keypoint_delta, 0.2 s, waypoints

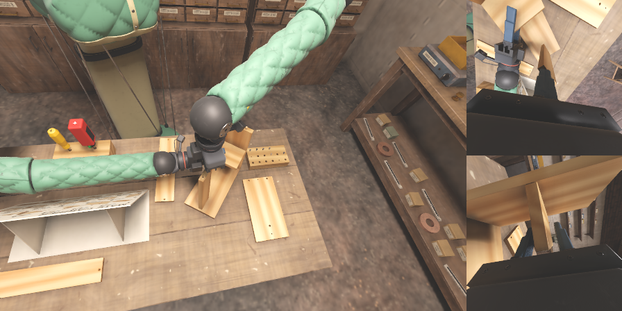R 50 711 426, 97 0 25, 0 -100 0, 40. L 4 571 304, 0 100 0, 35 0 -94, 0. Base. Camera 868, 11 85 51, 99 -13 0

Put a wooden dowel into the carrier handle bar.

R478502492 L501479501513501463485500538 B500500500
